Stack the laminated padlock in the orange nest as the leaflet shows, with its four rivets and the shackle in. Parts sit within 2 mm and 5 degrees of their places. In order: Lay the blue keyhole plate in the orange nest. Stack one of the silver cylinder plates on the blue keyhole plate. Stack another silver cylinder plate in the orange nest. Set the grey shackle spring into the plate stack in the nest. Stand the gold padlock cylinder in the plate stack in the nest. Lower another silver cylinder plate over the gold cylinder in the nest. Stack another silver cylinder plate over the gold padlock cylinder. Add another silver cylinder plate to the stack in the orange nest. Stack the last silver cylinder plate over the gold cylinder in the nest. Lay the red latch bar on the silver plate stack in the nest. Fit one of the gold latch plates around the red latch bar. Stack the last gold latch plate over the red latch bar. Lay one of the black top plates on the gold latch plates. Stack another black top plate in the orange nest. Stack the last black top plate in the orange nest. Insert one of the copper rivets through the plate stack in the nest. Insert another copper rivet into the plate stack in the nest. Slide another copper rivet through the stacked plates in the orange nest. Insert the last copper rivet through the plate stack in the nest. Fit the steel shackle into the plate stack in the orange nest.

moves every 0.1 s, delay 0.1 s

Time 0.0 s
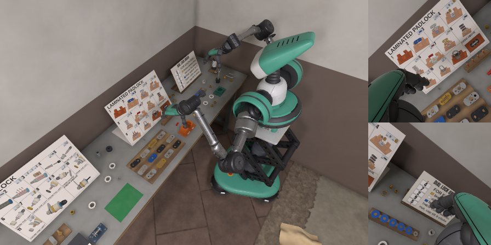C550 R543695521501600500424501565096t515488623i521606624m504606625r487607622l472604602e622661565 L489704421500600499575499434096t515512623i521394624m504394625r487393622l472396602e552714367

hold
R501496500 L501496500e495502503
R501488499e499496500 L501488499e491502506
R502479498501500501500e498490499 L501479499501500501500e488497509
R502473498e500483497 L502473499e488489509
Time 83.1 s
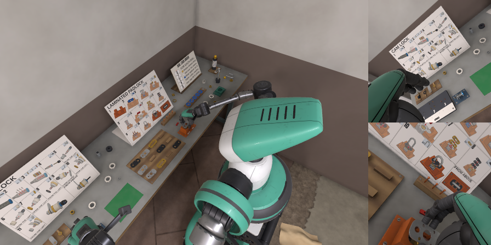C550 R502764465496600502418496558028t515525624i524567625m507567625r490542556l478542551e607696464 L430686288501600500581499442096t515512623i521394624m504394625r487393622l472396602e487706247

hold
R500501500
hold
hold
R500501499500501500500
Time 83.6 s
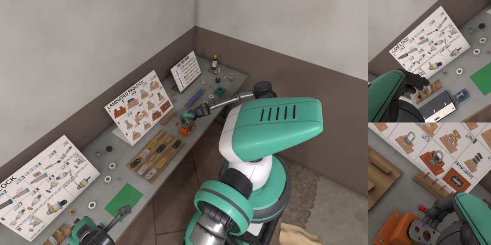C550 R503766466497600502418496558028t515525624i524567625m507567625r490542556l478542551e607696464 L430686287501600500581499442096t515512623i521394624m504394625r487393622l472396602e487706247

R500502499500502500500
R500503499
R499503500t502513497r500501499
R500503500
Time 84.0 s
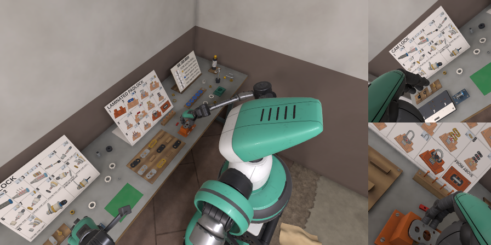C550 R503767466497600502419496559028t515525624i524567625m507567625r490542556l478542551e606697464 L430686287501600500581499442096t515512623i521394624m504394625r487393622l472396602e487706247

R500503500
R500503500
R500502499
R500501499
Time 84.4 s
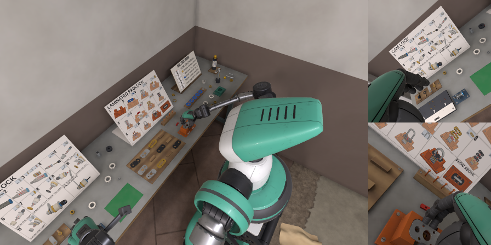C550 R503768466497600502419496559028t515525624i524567625m507567625r490543556l478542551e606698464 L430686288501600500581499442096t515512623i521394624m504394625r487393622l472396602e487706247

hold
hold
R500504499
R500508499
R500508500
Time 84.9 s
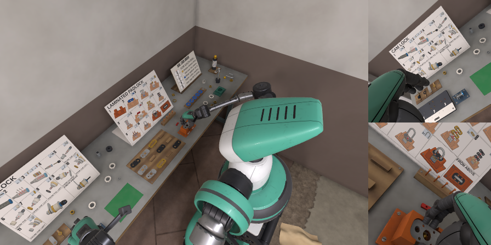C550 R503770466497600502420496559028t515525624i524567625m507567625r490543556l478542551e606698464 L430686288501600499581499442096t515512623i521394624m504394625r487393622l472396602e487706247

R500504500
R500502499
R500502499
R500503499
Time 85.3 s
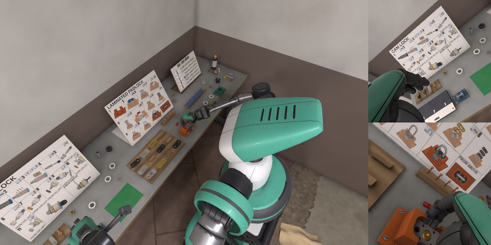C550 R503772466497600502420496559028t515525624i524567625m507567625r490543556l478542551e605699464 L430686287501600500581499442096t515512623i521394624m504394625r487393622l472396602e487706247

R500504499
R500504499
R500504499
hold
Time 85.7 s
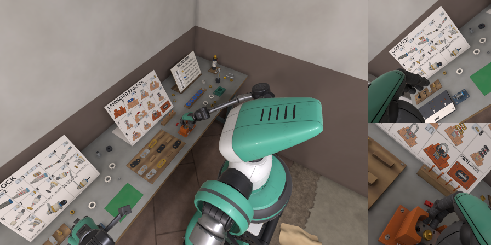C550 R503773466497600502420496559028t515525624i524567625m507567625r490543556l478542551e605699464 L430686288501600499581499442096t515512623i521394624m504394625r487393622l472396602e487706247

hold
hold
hold
hold
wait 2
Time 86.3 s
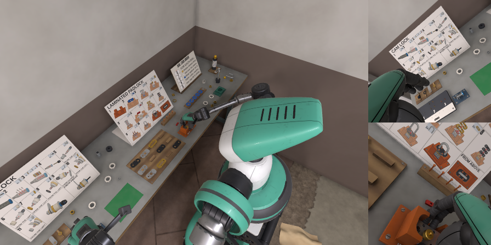C550 R503774466497600502420496559028t515525624i524567625m507567625r490543556l478542551e605699464 L430686288501600499581499442096t515512623i521394624m504394625r487393622l472396602e487706247

hold
Rt501510498i499495499m499496499
Rt500503500i500498500m500499500
Rt500499500i500501500m500501500
R500500500t500499500i500501500
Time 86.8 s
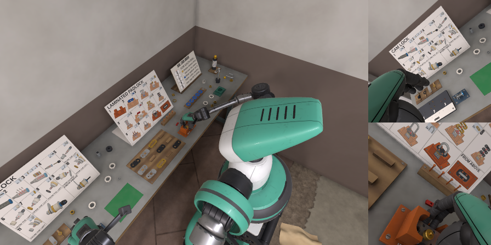C550 R503774466497600502420496559029t515524624i524568626m507568625r490543556l478542551e605699464 L430686288501600499581499442096t515512623i521394624m504394625r487393622l472396602e487706247

Rt500498500i500502500m500502500
Rt500498500i500502500m500502500
Rt500497500i500503500m500503500
Rt500498500i500503500
